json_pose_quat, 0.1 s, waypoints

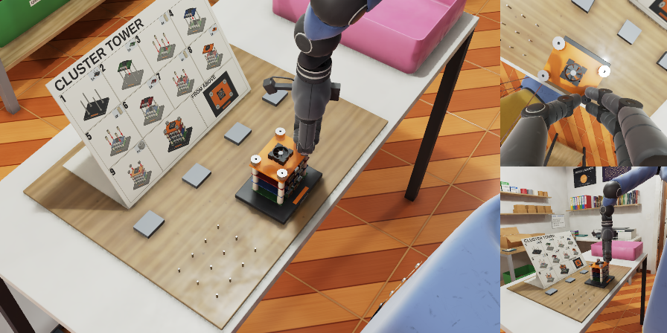R 530 -91 140, -1 1 -100, 74 -67 -2, 5, tips 0 -15 177, 15 11 177, -15 14 179. Camera -79 463 1088, 51 -35 -78, -57 -82 0
{"arm": {"position": [0.530, -0.091, 0.140], "rotation": [0.008, -0.915, -0.404, 0.002], "gripper": 0.005, "thumb": [0.000, -0.015, 0.177], "index": [0.015, 0.011, 0.177], "middle": [-0.015, 0.014, 0.179]}}

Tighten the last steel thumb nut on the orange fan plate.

{"arm": {"position": [0.532, -0.090, 0.137], "rotation": [0.009, -0.994, -0.111, 0.000], "gripper": 0.006, "thumb": [0.000, -0.015, 0.176], "index": [0.015, 0.013, 0.178], "middle": [-0.015, 0.015, 0.180]}}
